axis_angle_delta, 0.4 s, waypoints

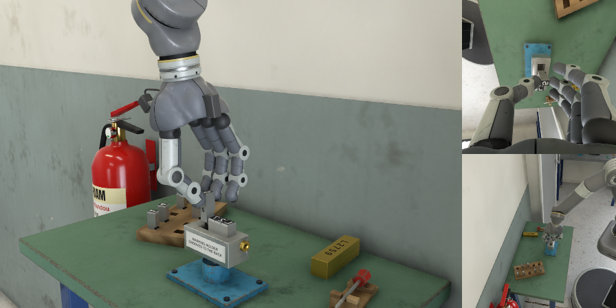R 457 222 148, 14 -1 -99, 91 40 12, 14, tips 0 -8 174, 30 34 178, 0 29 178, -30 34 178. Camera 244 -449 377, 35 91 -23, 93 -37 0

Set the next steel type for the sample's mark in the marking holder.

position: 0.0 -0.1 -0.4; rotation: 0.04 -0.89 0.45 1.3; gripper: 0.1; thumb: 0.0 0.4 -0.2; index: 0.0 0.1 0.1; middle: 0.0 -0.6 -0.1; ring: 0.0 0.1 0.1
